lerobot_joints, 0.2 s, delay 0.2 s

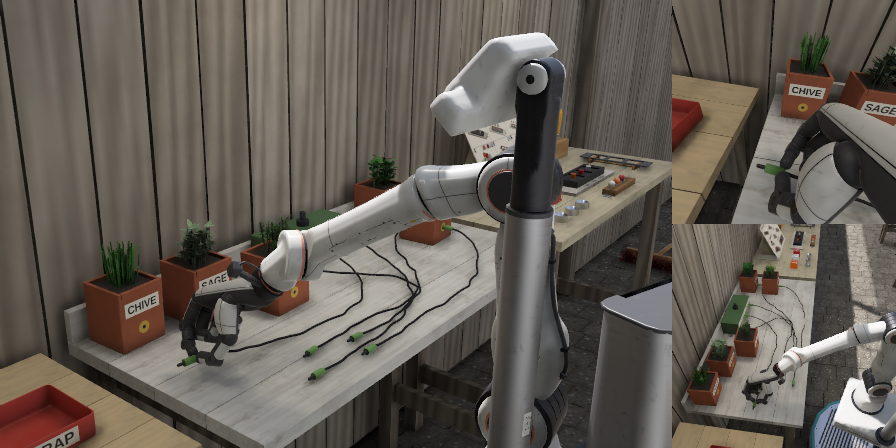R joints -27 -1 123 31 18 -8, 536 340 895, -4 46 -89, 99 15 3, 0, tips 25 51 154, 26 78 156, 9 63 94, -14 59 84, -31 58 76. Torso joints 350. Base. Camera -609 769 1573, 80 -51 -33, -54 -84 0
{"j1.pos": -26.9, "j2.pos": -1.1, "j3.pos": 122.8, "j4.pos": 31.1, "j5.pos": 17.8, "j6.pos": -8.3, "grip.pos": 0, "thumb_x.pos": 24.8, "thumb_y.pos": 50.6, "thumb_z.pos": 153.9, "index_x.pos": 26.3, "index_y.pos": 78.3, "index_z.pos": 156.2, "middle_x.pos": 9.2, "middle_y.pos": 62.9, "middle_z.pos": 94.2, "ring_x.pos": -13.9, "ring_y.pos": 59.2, "ring_z.pos": 83.9, "little_x.pos": -30.7, "little_y.pos": 57.9, "little_z.pos": 76.4, "t1.pos": 350.4, "forward.pos": 0.0, "left.pos": 0.0, "turn_left.pos": 0.0}

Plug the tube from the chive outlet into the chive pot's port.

{"j1.pos": -30.4, "j2.pos": -1.2, "j3.pos": 121.7, "j4.pos": -5.6, "j5.pos": 15.3, "j6.pos": 37.8, "grip.pos": 0, "thumb_x.pos": 25.8, "thumb_y.pos": 60.1, "thumb_z.pos": 150.2, "index_x.pos": 27.6, "index_y.pos": 69.5, "index_z.pos": 152.6, "middle_x.pos": 9.2, "middle_y.pos": 63.0, "middle_z.pos": 91.9, "ring_x.pos": -14.5, "ring_y.pos": 60.3, "ring_z.pos": 81.2, "little_x.pos": -30.2, "little_y.pos": 58.6, "little_z.pos": 73.7, "t1.pos": 350.4, "forward.pos": 0.0, "left.pos": -0.1, "turn_left.pos": 0.0}
